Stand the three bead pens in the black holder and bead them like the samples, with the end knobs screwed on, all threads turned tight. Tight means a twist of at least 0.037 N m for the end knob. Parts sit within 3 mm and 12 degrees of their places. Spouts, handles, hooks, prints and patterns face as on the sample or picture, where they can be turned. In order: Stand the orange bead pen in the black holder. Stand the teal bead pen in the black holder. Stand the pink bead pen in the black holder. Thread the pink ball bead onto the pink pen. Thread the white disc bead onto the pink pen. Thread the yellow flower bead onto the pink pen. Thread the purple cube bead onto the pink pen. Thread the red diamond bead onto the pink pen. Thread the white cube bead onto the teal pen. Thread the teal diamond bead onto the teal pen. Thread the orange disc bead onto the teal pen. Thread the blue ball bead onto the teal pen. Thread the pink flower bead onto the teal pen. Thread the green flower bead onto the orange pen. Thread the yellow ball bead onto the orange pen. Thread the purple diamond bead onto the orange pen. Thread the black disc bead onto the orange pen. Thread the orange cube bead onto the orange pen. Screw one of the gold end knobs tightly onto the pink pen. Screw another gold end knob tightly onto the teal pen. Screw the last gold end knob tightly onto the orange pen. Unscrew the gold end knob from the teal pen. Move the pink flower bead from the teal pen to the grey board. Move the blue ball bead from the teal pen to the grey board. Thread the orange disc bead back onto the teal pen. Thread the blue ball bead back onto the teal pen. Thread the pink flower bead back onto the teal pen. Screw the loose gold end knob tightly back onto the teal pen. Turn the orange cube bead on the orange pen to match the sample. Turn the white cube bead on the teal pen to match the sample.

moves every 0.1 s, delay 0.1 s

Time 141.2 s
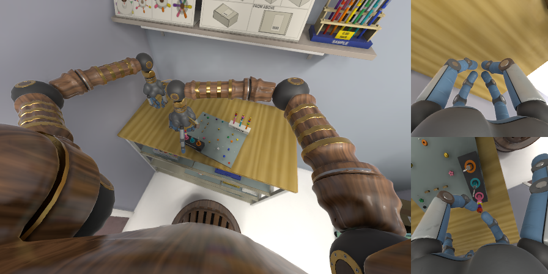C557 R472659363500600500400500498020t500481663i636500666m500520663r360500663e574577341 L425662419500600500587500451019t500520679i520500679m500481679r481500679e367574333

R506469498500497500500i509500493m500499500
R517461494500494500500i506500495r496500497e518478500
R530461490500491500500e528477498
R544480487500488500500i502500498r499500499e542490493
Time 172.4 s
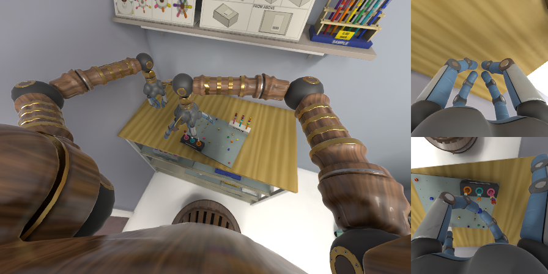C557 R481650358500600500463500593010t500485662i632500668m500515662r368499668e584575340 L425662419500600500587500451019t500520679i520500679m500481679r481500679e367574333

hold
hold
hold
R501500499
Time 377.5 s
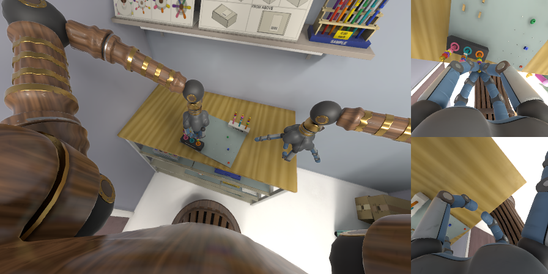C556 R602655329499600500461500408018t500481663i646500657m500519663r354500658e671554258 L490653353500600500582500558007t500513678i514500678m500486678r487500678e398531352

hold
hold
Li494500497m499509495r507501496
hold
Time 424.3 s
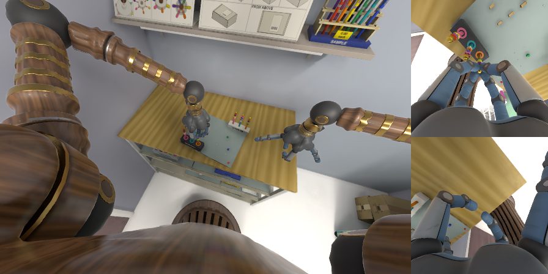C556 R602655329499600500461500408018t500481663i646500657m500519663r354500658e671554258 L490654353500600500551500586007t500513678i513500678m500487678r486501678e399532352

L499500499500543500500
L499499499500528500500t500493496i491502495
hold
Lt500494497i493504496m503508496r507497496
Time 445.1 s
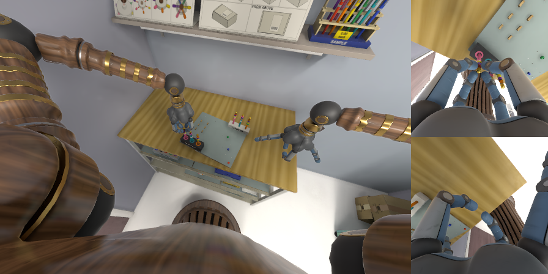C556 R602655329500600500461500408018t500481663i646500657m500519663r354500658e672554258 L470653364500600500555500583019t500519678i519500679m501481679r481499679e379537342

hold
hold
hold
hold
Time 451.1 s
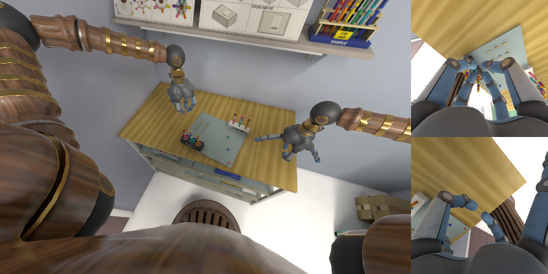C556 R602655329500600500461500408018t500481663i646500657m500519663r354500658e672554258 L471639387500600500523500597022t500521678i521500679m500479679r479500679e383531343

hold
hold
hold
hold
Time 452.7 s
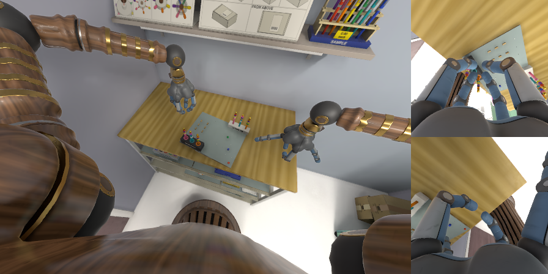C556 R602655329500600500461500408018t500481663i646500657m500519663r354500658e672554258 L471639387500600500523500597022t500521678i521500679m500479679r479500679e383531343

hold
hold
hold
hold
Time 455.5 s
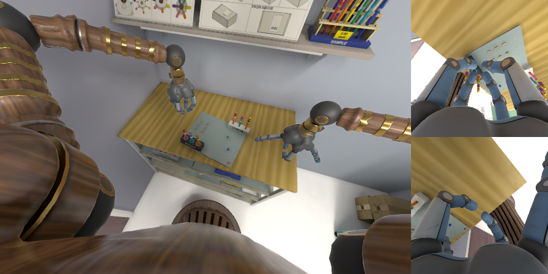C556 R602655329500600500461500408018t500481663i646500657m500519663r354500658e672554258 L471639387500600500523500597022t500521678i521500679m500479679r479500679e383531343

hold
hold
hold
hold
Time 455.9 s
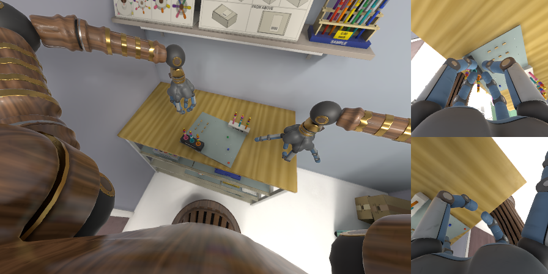C556 R602655329500600500461500408018t500481663i646500657m500519663r354500658e672554258 L471639387500600500523500597022t500521678i521500679m500479679r479500679e383531343

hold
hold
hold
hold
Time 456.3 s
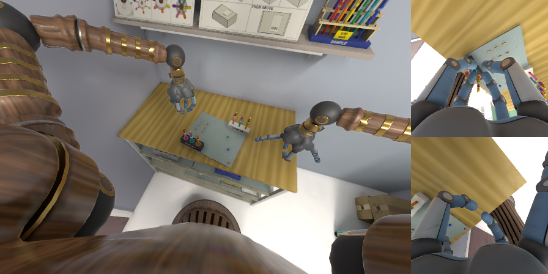C556 R602655329500600500461500408018t500481663i646500657m500519663r354500658e672554258 L471639387500600500523500597022t500521678i521500679m500479679r479500679e383531343

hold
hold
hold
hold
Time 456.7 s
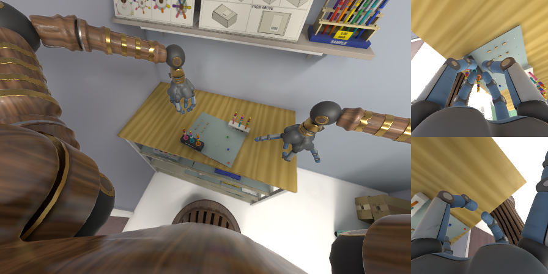C556 R602655329500600500461500408018t500481663i646500657m500519663r354500658e672554258 L471639387500600500523500597022t500521678i521500679m500479679r479500679e383531343

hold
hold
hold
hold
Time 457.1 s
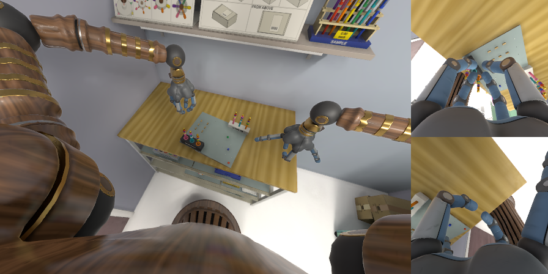C556 R602655329500600500461500408018t500481663i646500657m500519663r354500658e672554258 L471639387500600500523500597022t500521678i521500679m500479679r479500679e383531343

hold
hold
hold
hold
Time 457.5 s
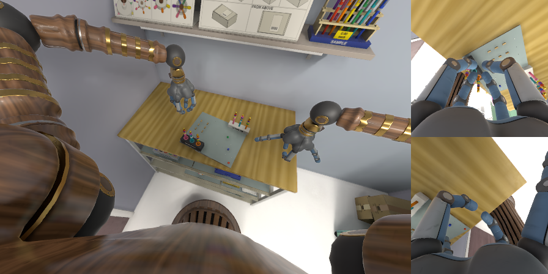C556 R602655329500600500461500408018t500481663i646500657m500519663r354500658e672554258 L471639387500600500523500597022t500521678i521500679m500479679r479500679e383530343

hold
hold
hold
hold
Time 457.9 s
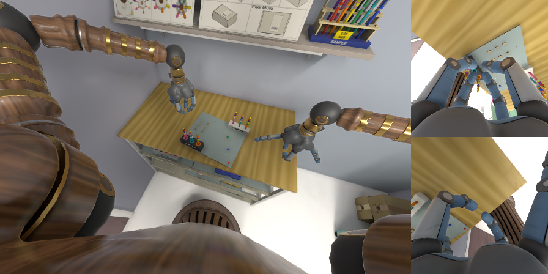C556 R602655329500600500461500408018t500481663i646500657m500519663r354500658e672554258 L471639387500600500523500597022t500521678i521500679m500479679r479500679e383531343

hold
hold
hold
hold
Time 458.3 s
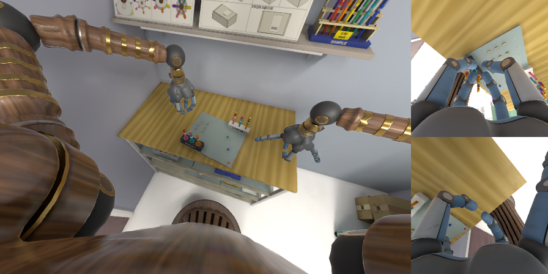C556 R602655329500600500461500408018t500481663i646500657m500519663r354500658e672554258 L471639387500600500523500597022t500521678i521500679m500479679r479500679e383531343

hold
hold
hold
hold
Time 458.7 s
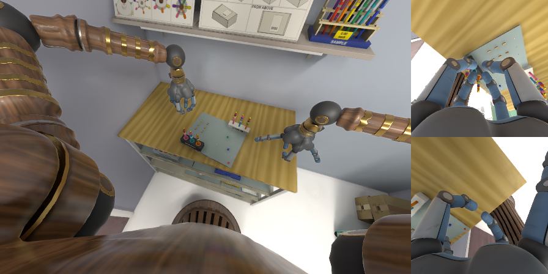C556 R602655329500600500461500408018t500481663i646500657m500519663r354500658e672554258 L471639387500600500523500597022t500521678i521500679m500479679r479500679e383531343

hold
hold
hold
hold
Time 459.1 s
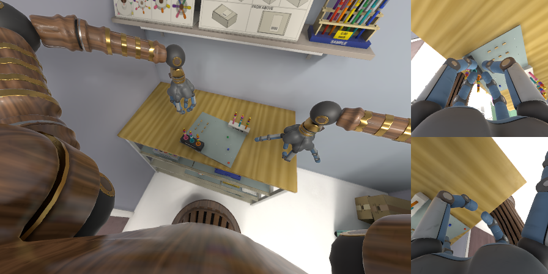C556 R602655329500600500461500408018t500481663i646500657m500519663r354500658e672554258 L471639387500600500523500597022t500521678i521500679m500479679r479500679e383531343

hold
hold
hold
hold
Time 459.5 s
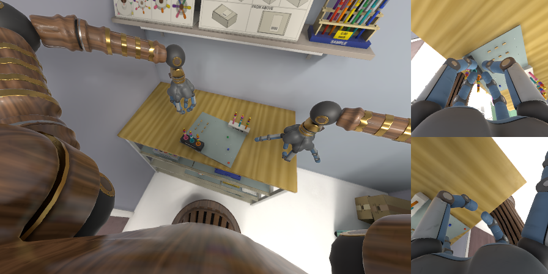C556 R602655329500600500461500408018t500481663i646500657m500519663r354500658e672554258 L471639387500600500523500597022t500521678i521500679m500479679r479500679e383530343

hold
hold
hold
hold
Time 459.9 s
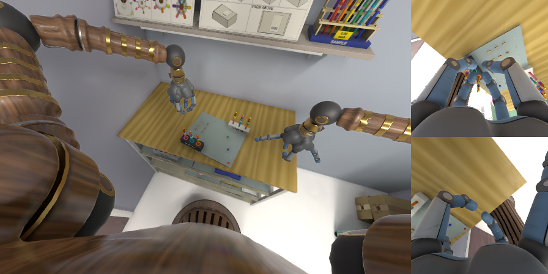C556 R602655329500600500461500408018t500481663i646500657m500519663r354500658e672554258 L471639387500600500523500597022t500521678i521500679m500479679r479500679e383531343

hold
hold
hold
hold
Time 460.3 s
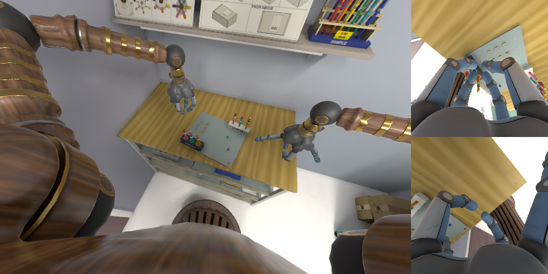C556 R602655329500600500461500408018t500481663i646500657m500519663r354500658e672554258 L471639387500600500523500597022t500521678i521500679m500479679r479500679e383531343

L503500487500497500500
L508500473500492500500e504493500
L512499460501488500500e505493500
L515500451500486500500e499508502
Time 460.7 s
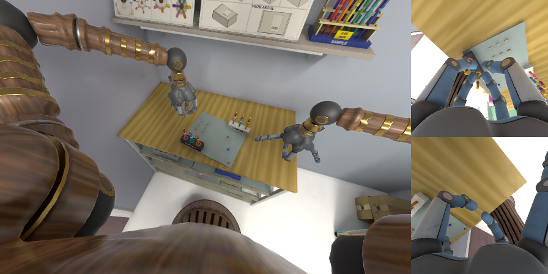C556 R602655329500600500461500408018t500481663i646500657m500519663r354500658e672554257 L474639376500600500512500599022t500521678i521500679m500479679r479500679e384528342

L514507454500486500500e498515505
L511514463500489500500e505514508
L507519475499493500500e507513509
L503520486499496500500e506513508
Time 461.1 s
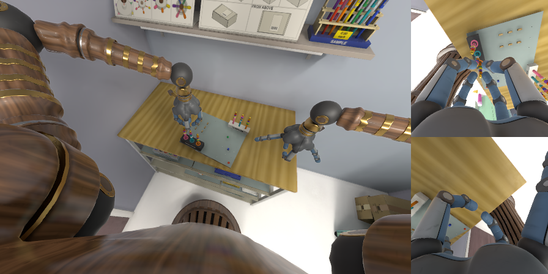C556 R602655329500600500460500408018t500481663i646500657m500519663r354500658e672554258 L480644360499600501495499600022t500521678i521500679m500479679r479500679e385533345

L501513493
hold
hold
hold
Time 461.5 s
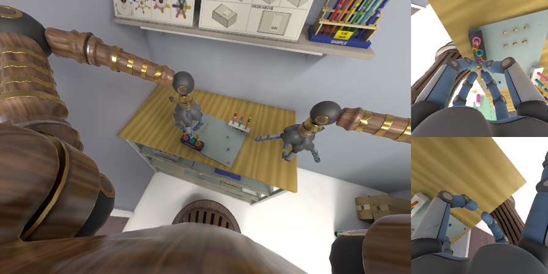C556 R602655329500600500461500408018t500481663i646500657m500519663r354500658e672554258 L480648358499600500494500600022t500521678i521500679m500479679r479500679e386535346

L499509499500499499500
L499519499
L499527500e504520507
L499531500e506521508
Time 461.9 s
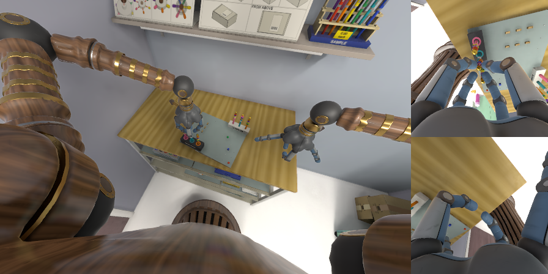C556 R602655329500600500460500408018t500481663i646500657m500519663r354500658e672554258 L480655359500600500493500600022t500521678i521500679m500479679r479500679e386541348

L499531498e504522507
L500526498t500498500i497500500m500502500r503500500e504520506
L499516499t500496500i495500500m500505500r505500500e504512504
L499506499500499500500r505500500
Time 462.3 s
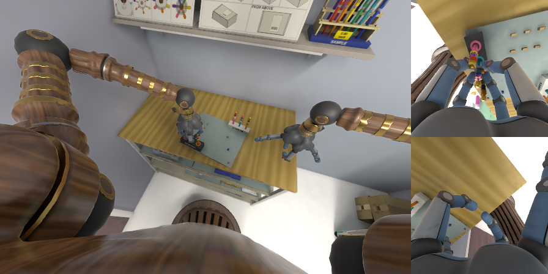C556 R602655329500600500461500408018t500481663i646500657m500519663r354500658e672554258 L480667358500600500493500600019t500519678i519500679m500480679r480500679e388548350

Lt500499500i498500499m500501499r502500499
Lt500499499i496500498m500503498r504500498
Lt500499499
hold
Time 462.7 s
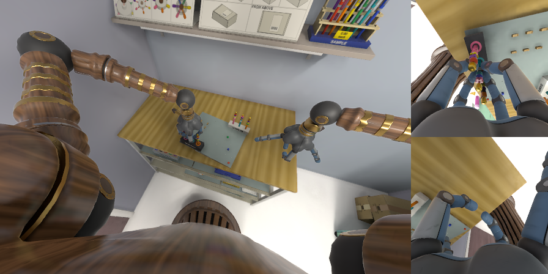C556 R602655329500600500460500408018t500481663i646500657m500519663r354500658e672554258 L480667358500600500492500600014t500517678i516500678m500484678r484500678e388548350

Lt500499500
hold
hold
L499500499500497500500
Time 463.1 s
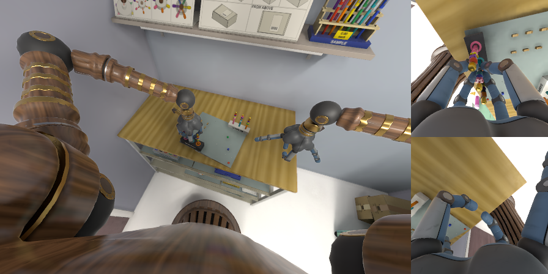C556 R602655329500600500461500408018t500481663i646500657m500519663r354500658e671554258 L480667358500600500492500600013t500517678i516501678m500484678r484500678e388548350

L499500499500492500500
L499499499500489500500
L499499499500489500500
L499499499500490500500
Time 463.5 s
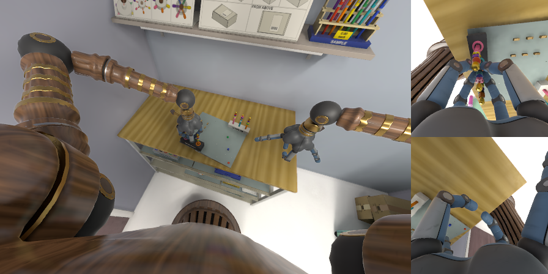C556 R602655329500600500461500408018t500481663i646500657m500519663r354500658e671554258 L480667358500600499478501598013t500517678i516501678m500484678r484500678e387550350

L499500500500493500500
L499500500500496500500i499500500m500501500r501500500
Lt500501500i501500500m500499500r499500500
hold
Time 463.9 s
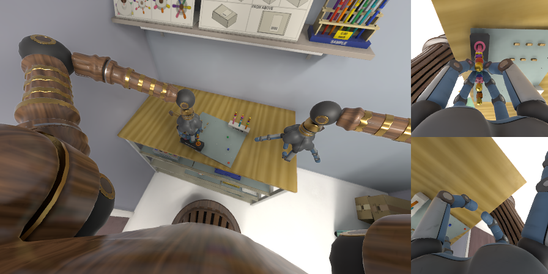C556 R602655329500600500461500408018t500481663i646500657m500519663r354500658e672554258 L480667359500600499471501596014t500517678i516501679m500484678r483500679e387551350

Lt500502500i502500500m500498500r498500500
Lt500502500i502500500m500498500r498500500
Li503500500r497500500
Lt500502500m500498500
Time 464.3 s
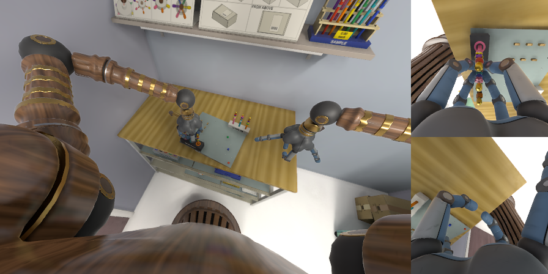C556 R602655329500600500461500408018t500481663i646500657m500519663r354500658e671554258 L480667359500600499471501596018t500519678i519501678m500482678r481500678e387551350

Lm500498501
Lt500501501i502500501m500498501r498500501
Lm500498501
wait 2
L500495499
L500490499i500499500
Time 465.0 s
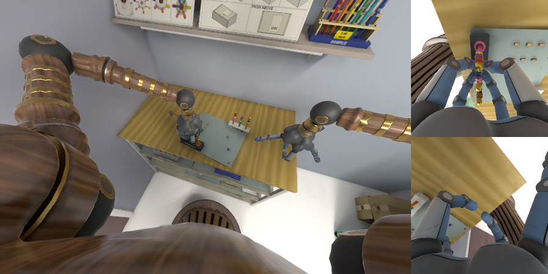C556 R602655329500600500461500408018t500481663i646500657m500519663r354500658e672554258 L480667359500600499471501596022t500521679i521501679m500479679r479500679e387550350

L499485499
L498480499e498486497
L499478499e499484497
L499479498e499486497
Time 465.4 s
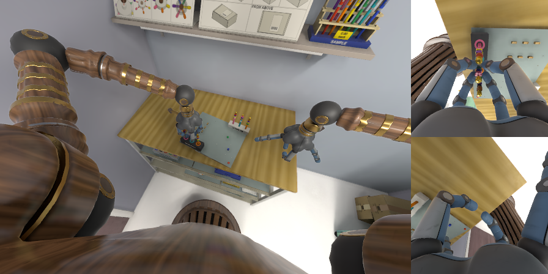C556 R602655329500600500461500408018t500481663i646500657m500519663r354500658e672554258 L480660359500600500471500596022t500521679i521500679m500479679r479500679e386544348

L499484499e498489497
L499489500
hold
L499498499
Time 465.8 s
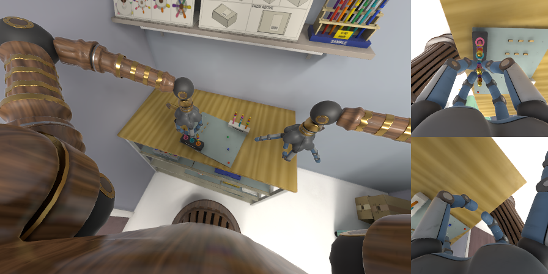C556 R602655329500600500461500408018t500481663i646500657m500519663r354500658e671554258 L480653359500600500471500596022t500521679i521500679m500479679r479500679e385540347

hold
hold
L500500499500520499500t500498500i498500500m500502500r502500500
L500500499500540500500t500497499i496500499m500503499r504500499e502501502
L499500499501546500500t500499499i498500499m500501499r502500499e504497502
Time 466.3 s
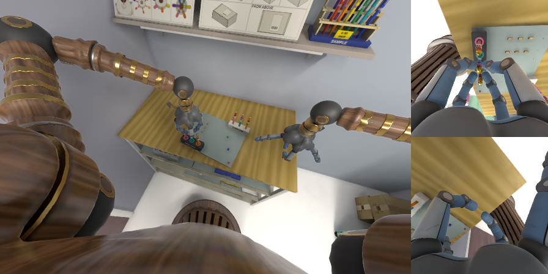C556 R602655329500600500461500408018t500481663i646500657m500519663r354500658e672554258 L480653358501600499492501600021t500520679i520500679m500480679r479500679e385540347

L499499499501546500500i499500500m500501500r501500500
L499499499500546500500t500501500i501500500e502498501
L499499499500547500500m500500501
L499500500500547500500e502498501
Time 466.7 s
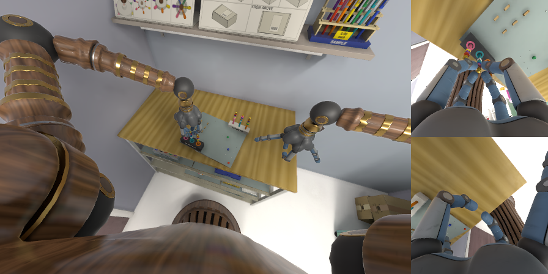C556 R602655329499600500460500408018t500481663i646500657m500519663r354500658e671554258 L480653358500600500560500580019t500519678i519500679m500481679r481500679e386539347

L500500500500546500500
L500499499500534500500
L499499499500515499500
hold
